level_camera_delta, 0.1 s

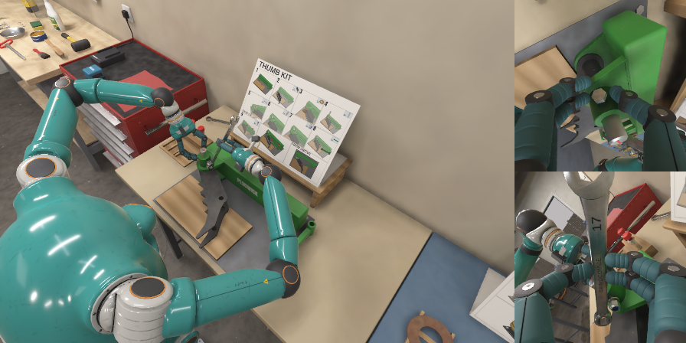R -117 693 738, -68 9 73, 55 72 42, 11, tips 0 -15 130, 12 13 131, -12 13 131. L -218 772 763, 40 90 -19, 87 -30 41, 23, tips 0 20 146, 12 -19 147, -12 -20 146. Base. Camera 900, 0 75 66, 100 0 0

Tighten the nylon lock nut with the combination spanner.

R500500500500500500489t500509495i500493496m500492496 L500500500500500500494t500495500i500504500m500504500 B500500500
